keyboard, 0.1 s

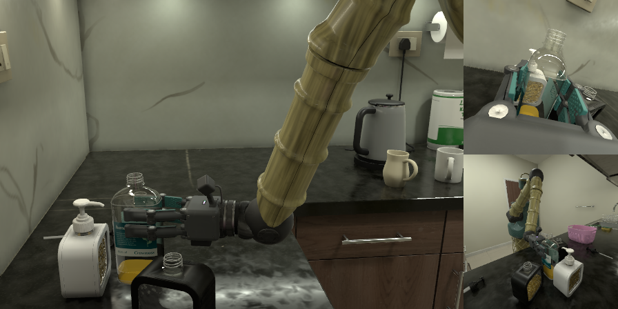R -164 325 761, -100 1 9, 9 0 100, 53. Camera 455, 0 27 96, 100 0 0

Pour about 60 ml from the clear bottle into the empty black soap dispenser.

> r5 k2 l2 x10
